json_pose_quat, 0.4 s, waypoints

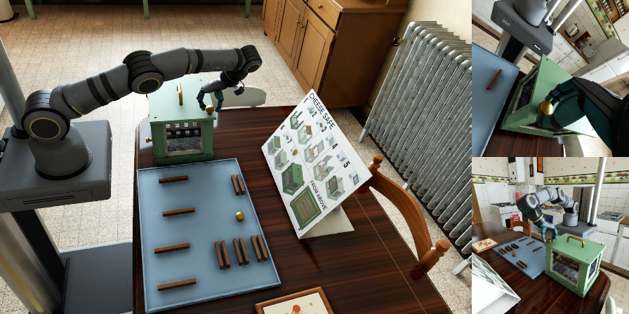R 503 135 227, 0 0 -100, -91 41 0, 31, tips 13 18 105, 18 62 106, 3 61 106. Base. Camera 311 -773 889, 23 69 -69, 97 -24 8
{"arm": {"position": [0.503, 0.135, 0.227], "rotation": [0.000, 0.544, -0.839, -0.002], "gripper": 0.031, "thumb": [0.013, 0.018, 0.105], "index": [0.018, 0.062, 0.106], "middle": [0.003, 0.061, 0.106]}, "base": [0.000, 0.000, 0.000]}

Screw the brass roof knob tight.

{"arm": {"rotation": [0.001, 0.532, -0.846, -0.002], "gripper": 0.008, "thumb": [0.013, 0.023, 0.105], "index": [0.018, 0.054, 0.106], "middle": [0.003, 0.053, 0.105]}}
